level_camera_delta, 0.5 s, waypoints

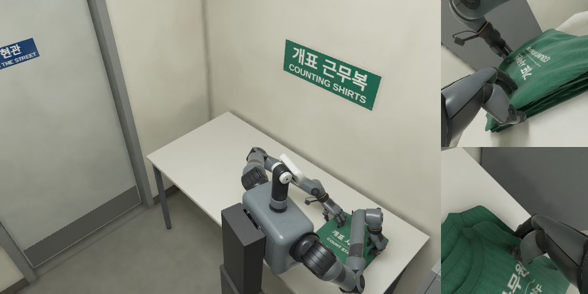R 689 1595 1052, -27 93 23, 66 36 -66, 3, tips 17 40 122, 25 58 124, 6 59 125, -13 55 122. L 547 1610 1213, 18 97 -16, -71 24 66, 53, tips 17 -12 123, 27 -82 124, 6 -82 124, -16 -82 121. Base. Camera 1668, -2 65 76, 100 4 0

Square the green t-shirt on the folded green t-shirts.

R500500500500500500497t503524489i499484494m500492496r500498499 L505501497495500496486t500493500i500508500m500507500r500508500 B500500500
